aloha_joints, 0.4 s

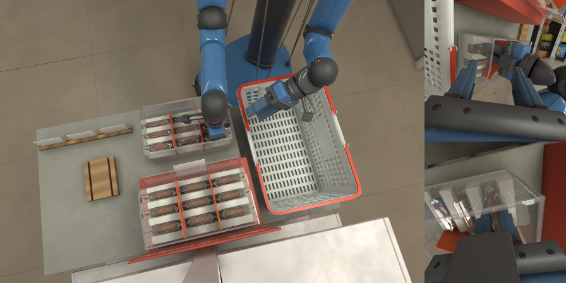R joints -30 33 75 1 -103 -100, 566 67 241, 7 6 -100, 77 64 9, 17. L joints 12 -4 136 38 -92 -134, 483 161 368, 61 -50 -61, 38 -50 78, 56. Torso joints 601. Base. Camera 828 198 1210, -23 -13 -96, -48 88 0
[0.211, -0.071, 2.374, 0.664, -1.614, -2.337, 0.60, -0.520, 0.580, 1.300, 0.017, -1.794, -1.741, 0.18, 0.601, 0.000, 0.000, 0.000]

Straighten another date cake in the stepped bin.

[0.211, -0.071, 2.374, 0.664, -1.615, -2.337, 0.60, -0.516, 0.532, 1.412, 0.025, -1.788, -1.743, 0.17, 0.601, 0.000, 0.000, 0.000]
